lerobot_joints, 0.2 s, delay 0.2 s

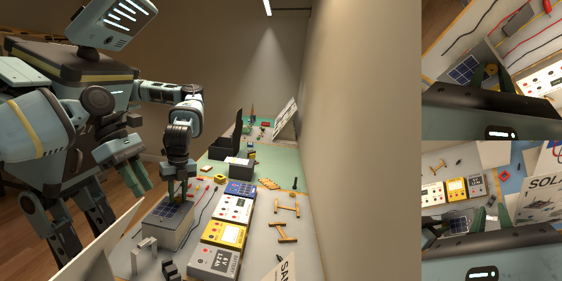R joints 82 66 -55 136 -123 92 62, 452 -292 243, 56 -4 -83, 0 -100 5, 27. L joints 109 1 -106 85 -89 74 -146, 439 -64 97, 0 0 -100, 76 65 0, 31. Torso joints 461. Base. Camera 718 -717 505, -25 93 -29, 96 27 5
{"right_j1.pos": 82.0, "right_j2.pos": 65.9, "right_j3.pos": -55.4, "right_j4.pos": 136.4, "right_j5.pos": -123.0, "right_j6.pos": 91.6, "right_j7.pos": 61.6, "right_grip.pos": 24, "left_j1.pos": 108.9, "left_j2.pos": 0.8, "left_j3.pos": -105.7, "left_j4.pos": 84.6, "left_j5.pos": -89.3, "left_j6.pos": 74.1, "left_j7.pos": -145.7, "left_grip.pos": 28, "t1.pos": 461.3, "forward.pos": 0.0, "left.pos": 0.0, "turn_left.pos": 0.0}

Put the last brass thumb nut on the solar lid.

{"right_j1.pos": 82.0, "right_j2.pos": 65.9, "right_j3.pos": -55.4, "right_j4.pos": 136.5, "right_j5.pos": -123.0, "right_j6.pos": 91.6, "right_j7.pos": 61.6, "right_grip.pos": 24, "left_j1.pos": 112.1, "left_j2.pos": 1.9, "left_j3.pos": -105.0, "left_j4.pos": 86.9, "left_j5.pos": -86.9, "left_j6.pos": 74.8, "left_j7.pos": -143.6, "left_grip.pos": 37, "t1.pos": 461.1, "forward.pos": 0.0, "left.pos": 0.0, "turn_left.pos": 0.0}
